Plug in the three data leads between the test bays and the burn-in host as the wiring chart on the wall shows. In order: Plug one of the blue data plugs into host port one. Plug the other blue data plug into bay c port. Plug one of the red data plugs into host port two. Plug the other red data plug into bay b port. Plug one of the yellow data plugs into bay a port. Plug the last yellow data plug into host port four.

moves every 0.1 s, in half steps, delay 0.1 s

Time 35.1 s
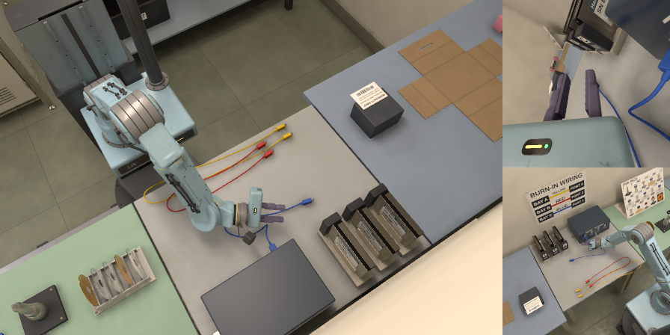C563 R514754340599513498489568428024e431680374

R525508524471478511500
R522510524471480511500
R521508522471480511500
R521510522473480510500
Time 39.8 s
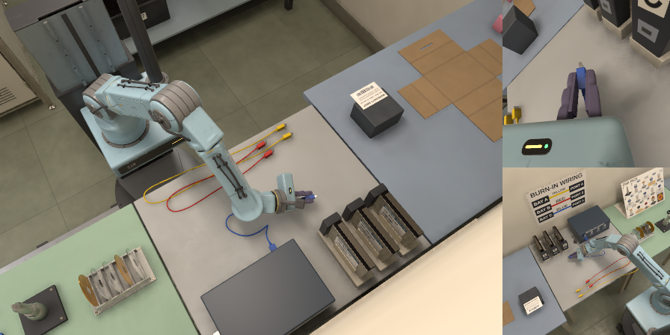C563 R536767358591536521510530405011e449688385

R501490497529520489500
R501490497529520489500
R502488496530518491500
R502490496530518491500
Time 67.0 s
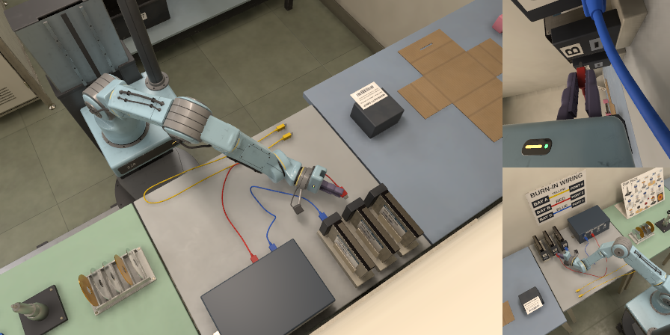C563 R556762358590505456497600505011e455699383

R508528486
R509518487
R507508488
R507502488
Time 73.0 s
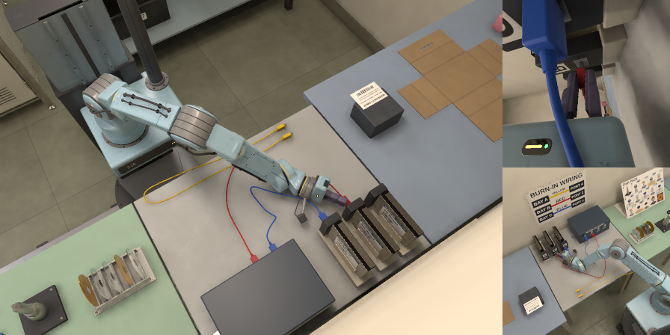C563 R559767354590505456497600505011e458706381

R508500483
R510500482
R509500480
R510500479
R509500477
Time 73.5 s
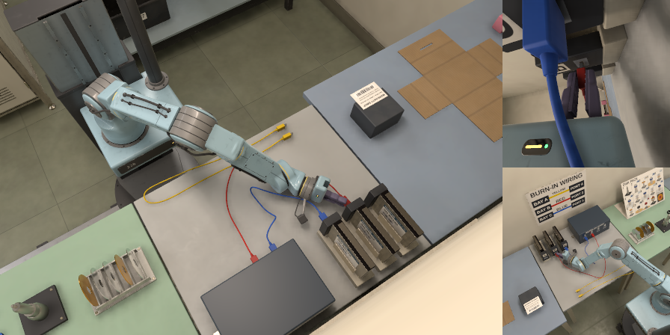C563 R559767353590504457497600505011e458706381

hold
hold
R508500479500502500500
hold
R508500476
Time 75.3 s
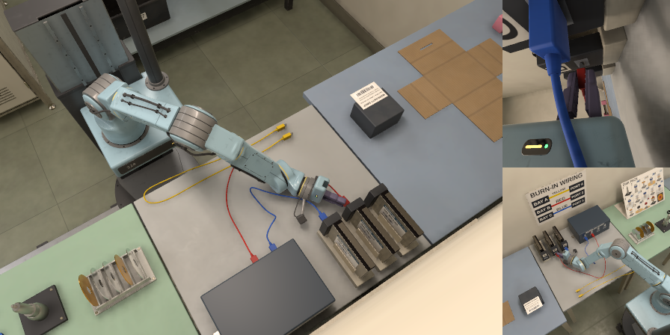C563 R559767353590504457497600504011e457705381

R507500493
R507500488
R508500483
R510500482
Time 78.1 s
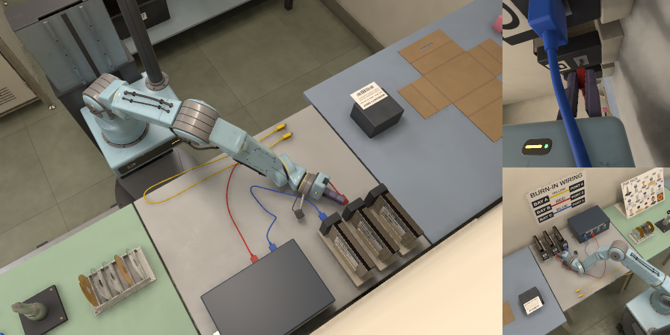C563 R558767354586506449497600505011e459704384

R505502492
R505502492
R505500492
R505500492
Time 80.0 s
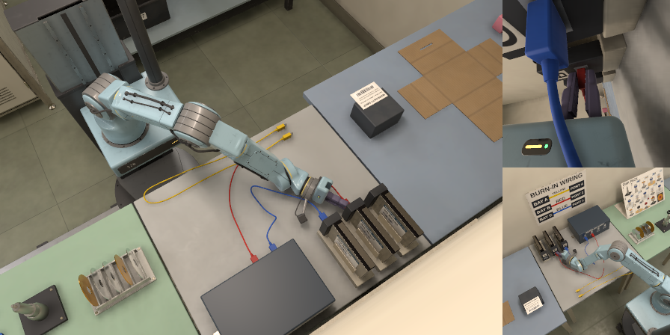C563 R560767351587505450497600505011e460706384

R509500480
R510500479
hold
hold
R501502494500502500500
R500500493500502500513
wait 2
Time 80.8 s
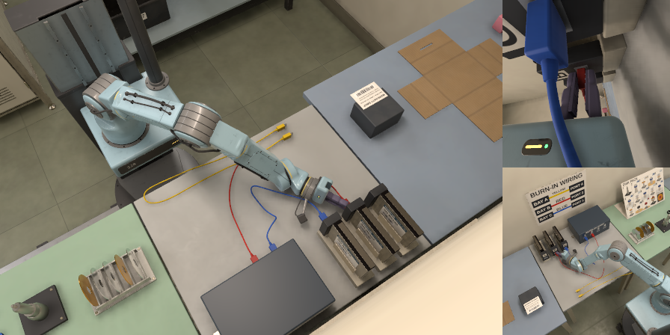C563 R560767351586505450497600505011e460706384

R501498497
R500498500
R489502505501506502500
R478504510501510502500
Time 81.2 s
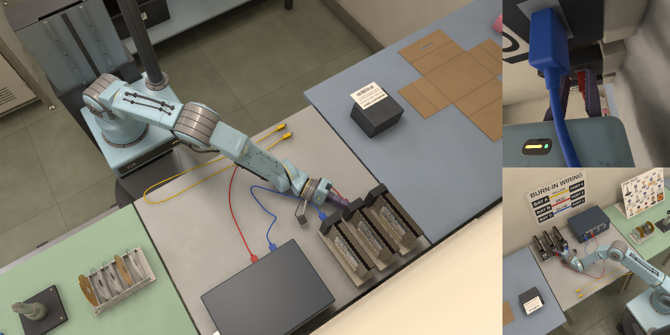C563 R560767350586505449497600505024e459706384

R470502517501510502500
R472496520498508501500
R480474520489498502500
R489452516477484505500
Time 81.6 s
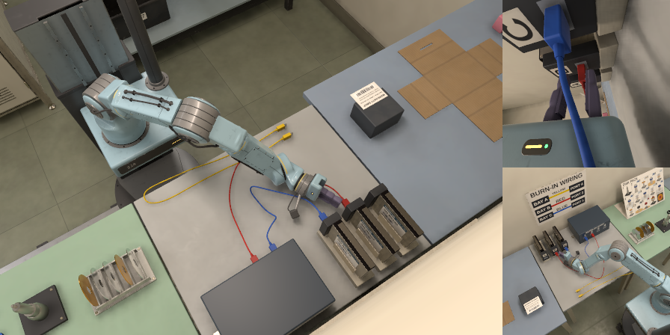C563 R554767353582506444496600505024e459703386

R490444518474478507500
R489450524472478508500e475458502
R487462527471478507500
R482478531473478506500
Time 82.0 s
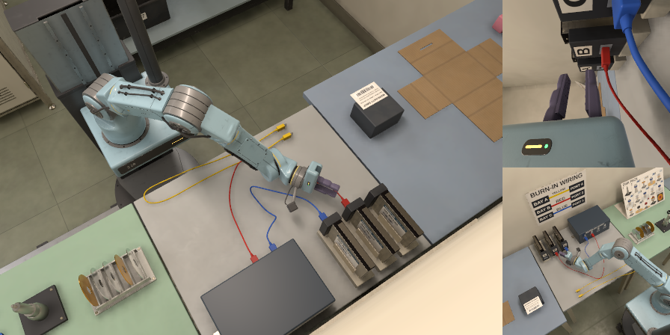C563 R552757358589501455492599486024e455693387

R478494536473478506500
R477502538471478507500
R475508539472478508500
R474506545474478507500
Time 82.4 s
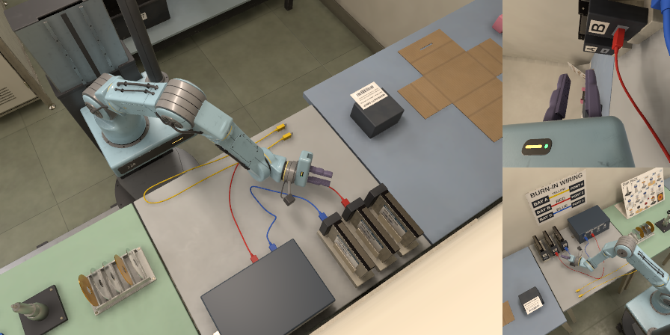C563 R547754366595497470491593463024e452689388

R471504547473478506500
R470504550473478506500
R468504551474478507500
R467504552471478507500
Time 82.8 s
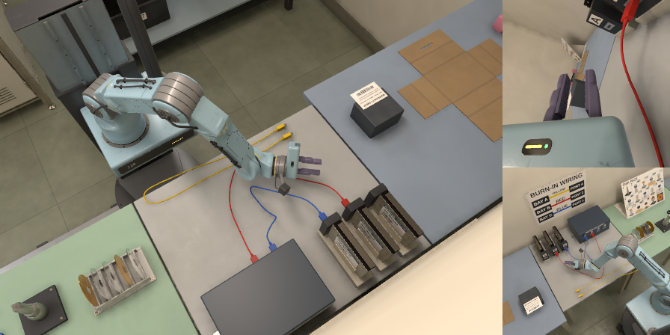C563 R541755376599498487494582443024e451686390

R466506550471478507500
R465508553474478507500
R465510553474478507500
R467512552471478507500
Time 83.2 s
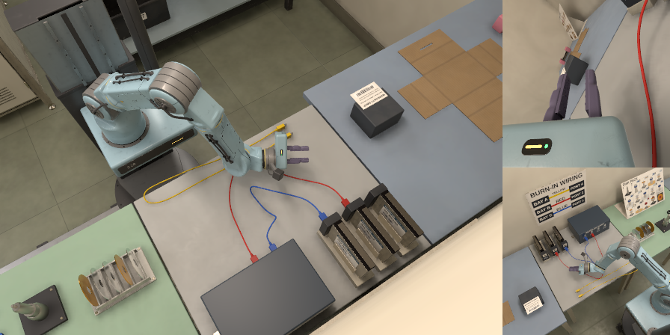C563 R533757388600502503501568427024e450681394

R467512552471478507500
R465510553474478507500
R467508549474478507500
R468508546471478507500
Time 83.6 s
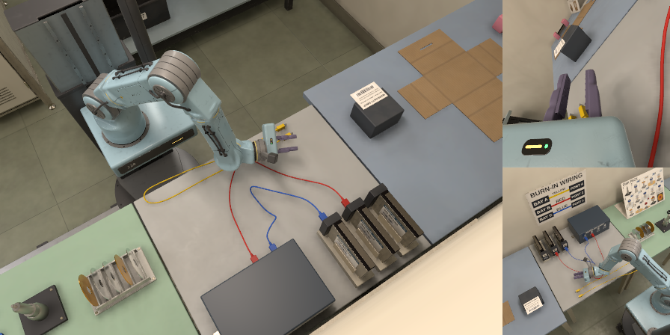C563 R526759399598510518511551415024e449678400

R470510545471478507500
R470510543472478508500
R473510539472478508500
R473512536472478508500
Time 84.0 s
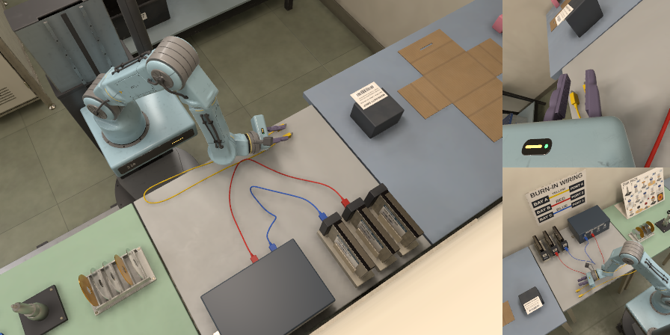C563 R519761409593520531523533408024e449674406

R477516531472478508500
R479520527474478507500
R483522522473478506500
R486520519473478506500
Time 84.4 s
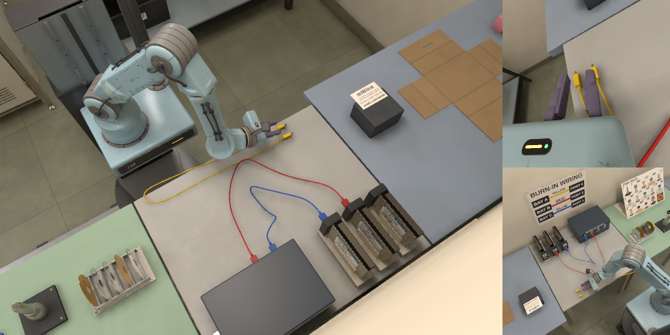C563 R513765416585533540537515408024e449671413

R490514514477482505500
R495508508483488506500
R498504504490494504500
R498502501
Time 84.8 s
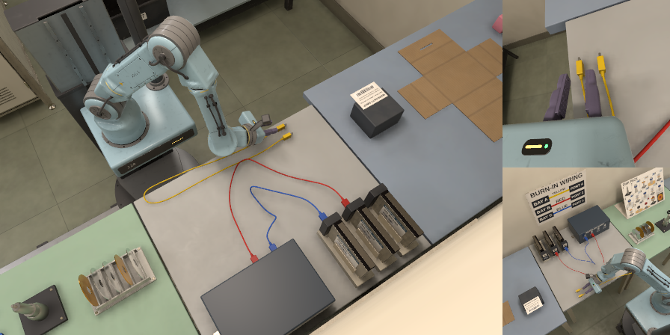C563 R511768419578544544549501413024e449670418

hold
hold
R508508509
R518516517501502502500
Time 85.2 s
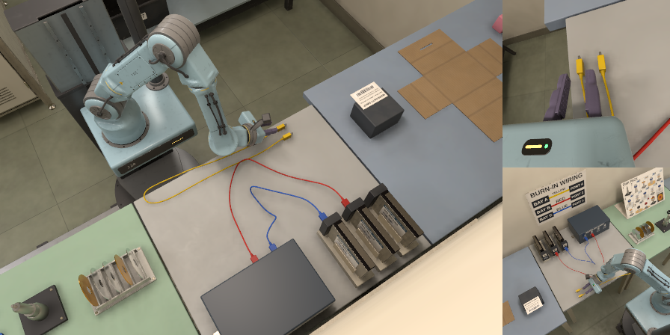C563 R511768419578545544550500413024e449670419

R523522521499502503500
R522526519
R521528515
R518526510
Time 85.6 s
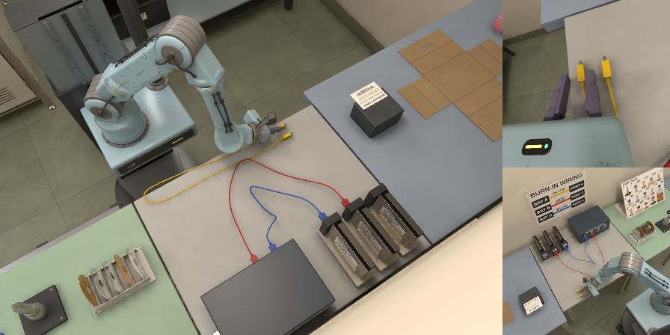C563 R515773424578546544549500413024e453674421

R512518507
R505512504500500500495
R500506504
R499502506
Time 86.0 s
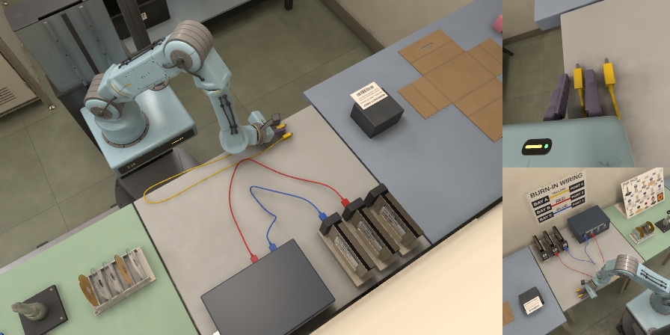C563 R518777425578546544549500413023e457678421

R498498504
hold
hold
R500500500500500500481
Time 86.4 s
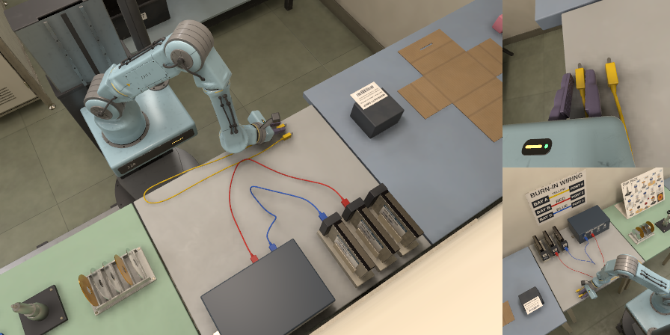C563 R518777426578546544549500413019e457678422

hold
hold
hold
hold
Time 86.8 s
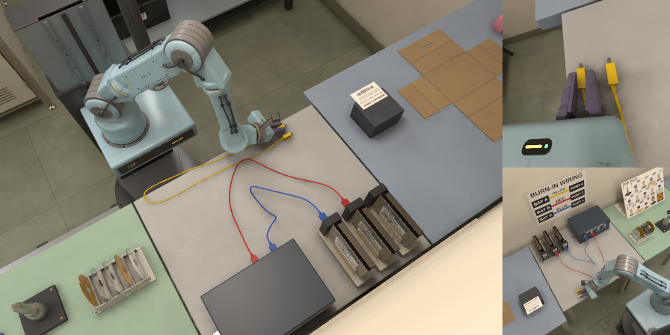C563 R518777426578546544549500413011e457678422

hold
hold
hold
R503490498509506499500
R506476494517512496500
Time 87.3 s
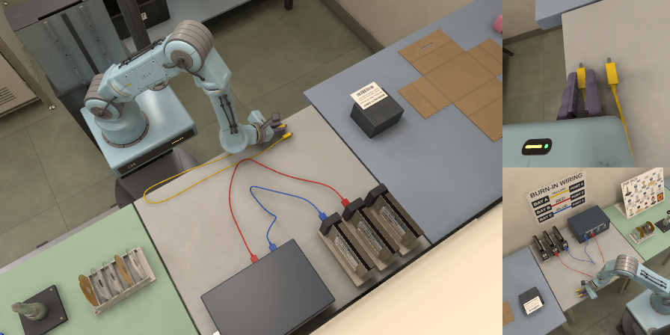C563 R518777426578545544548501412011e457678422

R511464488523518495500
R516458485526520493500
R523460481529520493500
R525466477529520493500
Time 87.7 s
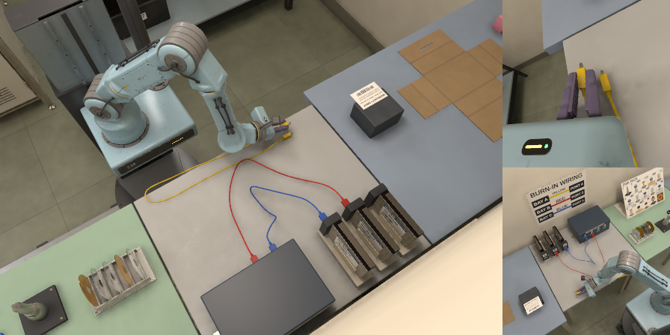C563 R521769423585534540536516408011e454675417

R529476472528522492500
R533482470528522492500
R537486465529522493500
R537486462529522493500
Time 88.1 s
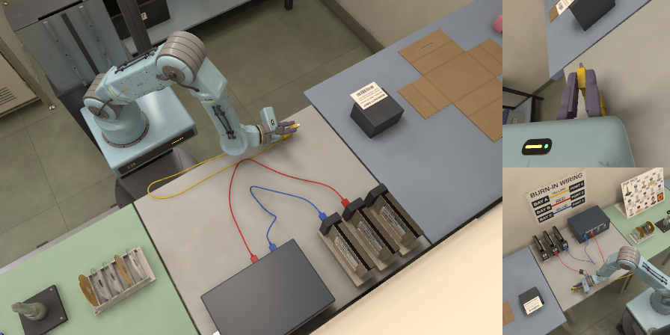C563 R528764417592522531523535409011e453676411

R541488460529520493500
R542488459527520494500
R544490458527522494500
R545490455529522493500
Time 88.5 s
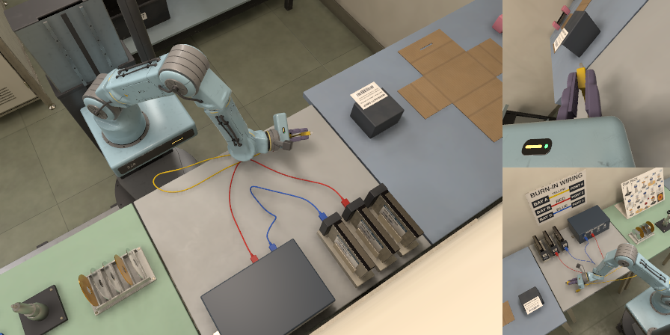C563 R537761408597512520511553416011e454680405

R545490455528520492500
R546492454528522492500
R545492455527522494500
R545492455527522494500
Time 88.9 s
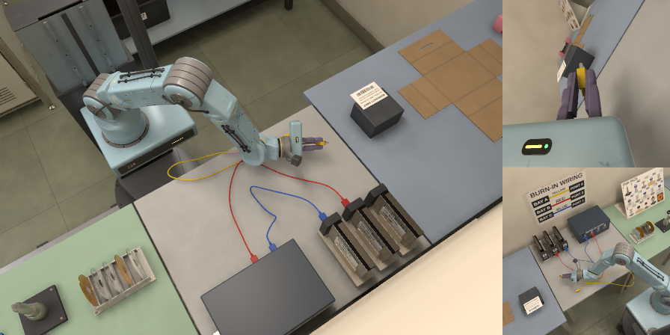C563 R547759398600504506502570429011e456686400

R544490453529522493500
R542490454529522493500
R540490455527520494500
R542492459527520494500
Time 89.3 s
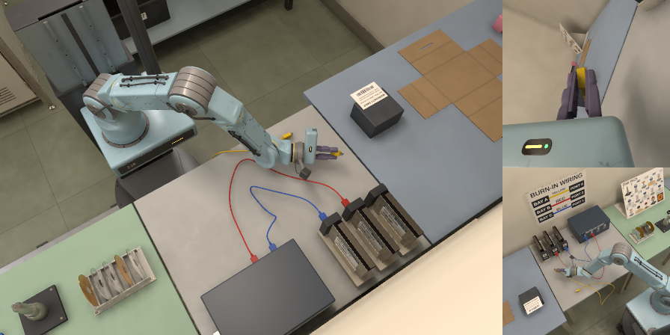C563 R556757387599499490495584446011e459690398

R541494460529522493500
R536496463529522493500
R532496465529522493500
R529496467527522494500
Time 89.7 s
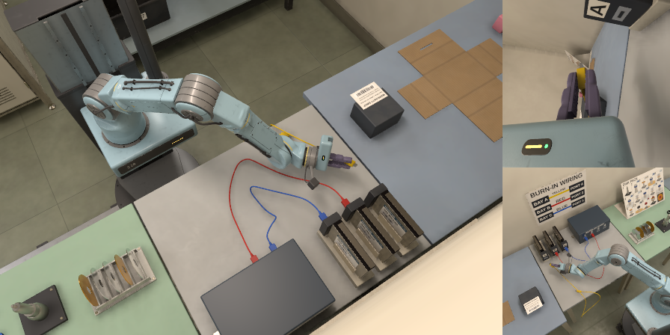C563 R565756378597498474493594467011e461695397

R527498471527522494500
R524500475528522492500e509520499
R519506478529522493500
R513510480527520494500
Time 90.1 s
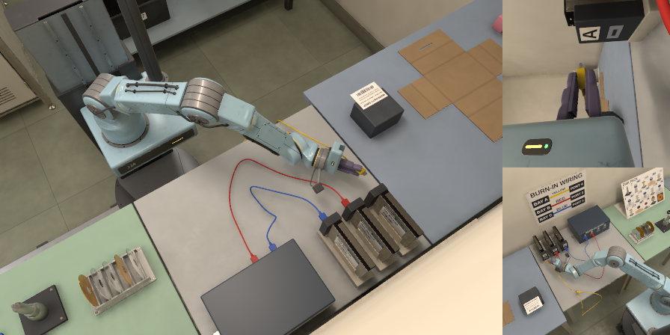C563 R570756372591501459494599489011e464700397

R510508489523516495500
R505508492515514498500
R502504496508508497500
hold
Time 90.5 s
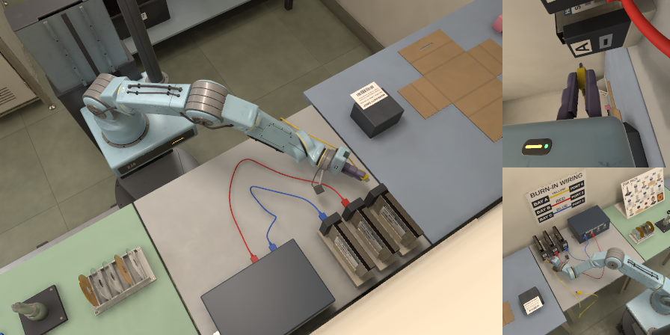C563 R572757369586505449497600505011e466703398

R500500500500500500500
hold
hold
hold
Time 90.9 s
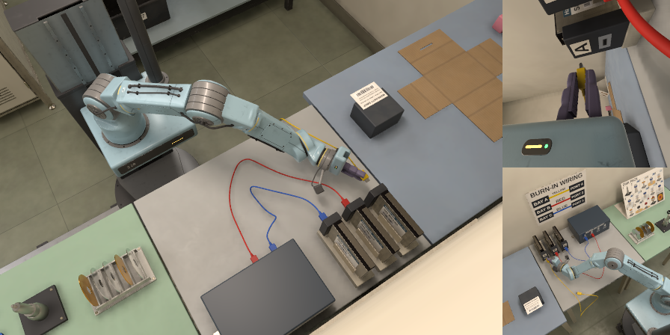C563 R572757369586505449497600505011e466703398

hold
hold
hold
hold
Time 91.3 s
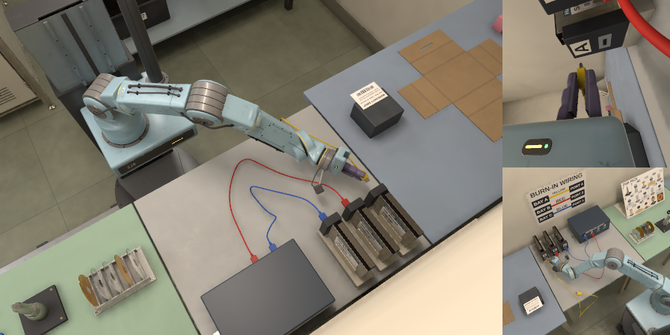C563 R572757370586505449497600505011e466703398

hold
hold
hold
hold
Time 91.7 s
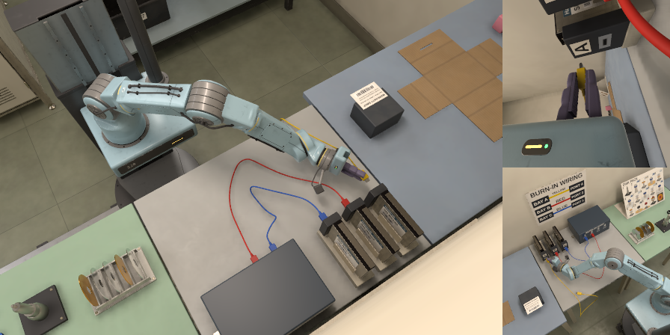C563 R572757370586505449497600505011e466703398

hold
hold
hold
hold
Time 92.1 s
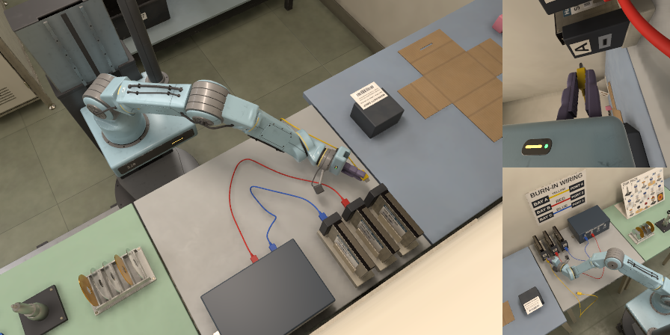C563 R572757370586505449497600505011e466703398

hold
hold
hold
R500502500
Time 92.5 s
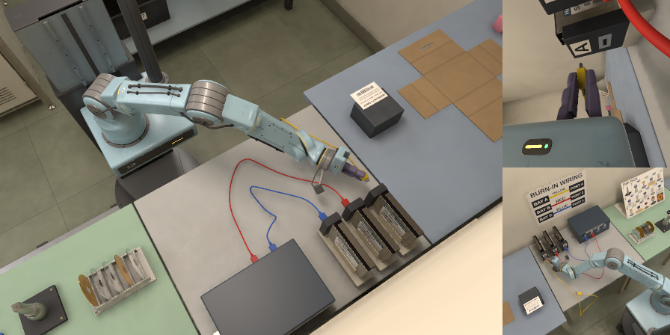C563 R572757370586505449497600505011e466703398

R504514495
R507530488
R508538486
R508536486
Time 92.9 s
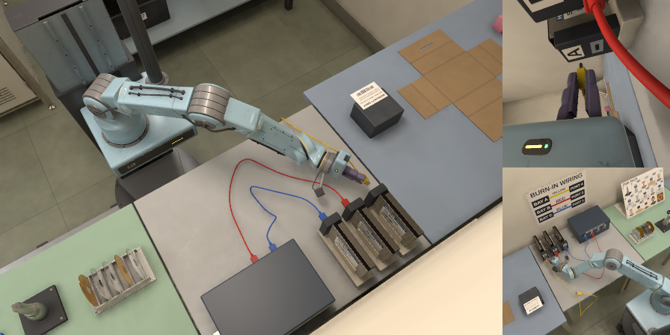C563 R573762368586505449497600505011e467706398

R509528487
R509520487
R507510488
R506502487
